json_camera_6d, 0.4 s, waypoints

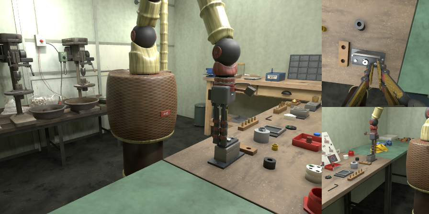R 201 104 712, 1 97 23, -57 19 -80, 11. Base. Camera 1174, -1 -97 -23
{"arm": {"position": [0.201, 0.104, 0.712], "rotation": [0.821, 0.122, -0.558, -0.571, 0.194, -0.798], "gripper": 0.011}, "base": [0.000, 0.000, 0.000]}

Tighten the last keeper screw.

{"arm": {"position": [0.200, 0.105, 0.705], "rotation": [0.953, -0.074, 0.294, 0.303, 0.214, -0.929], "gripper": 0.024}, "base": [0.000, 0.000, 0.000]}
